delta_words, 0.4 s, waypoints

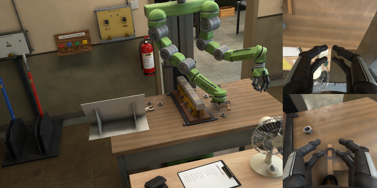R 460 1069 1724, 15 61 78, 98 0 -19, 47, tips 18 -32 147, 18 32 147, -18 23 148, -18 -24 148. L 704 922 1562, 4 96 -26, 98 1 18, 11, tips 18 14 147, 18 -14 147, -18 -14 146, -18 14 146. Base. Camera 1099, -6 48 87, 99 12 0

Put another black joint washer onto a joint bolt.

R up 22 tipaway 0t500500500m500493498r500507498 L right 0 close 1t500500500i500499500m500500500r500500500 B500500500
